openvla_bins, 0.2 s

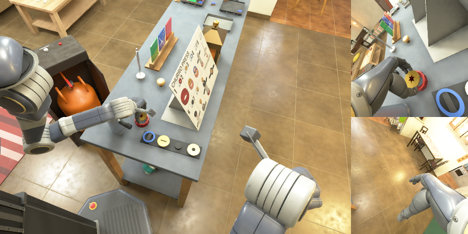R 233 169 482, -3 54 84, 95 -25 20, 96, tips 15 -12 123, 24 105 124, 6 106 125, -10 40 66, -21 39 60. L -161 -9 970, -3 54 84, -18 82 -54, 49, tips 16 -13 124, 24 -77 125, 6 -76 125, -10 -42 56, -22 -42 51. Base. Camera 874, 3 -54 -84

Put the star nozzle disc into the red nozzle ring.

128 128 128 128 128 128 255 128 128 128 128 128 128 128 128 128 128 128 128 128 128 128 128 131 132 128 128 128 90 128 128 128 128 128 128 128 128 128 128 128 128 128 128 128 128 128 128
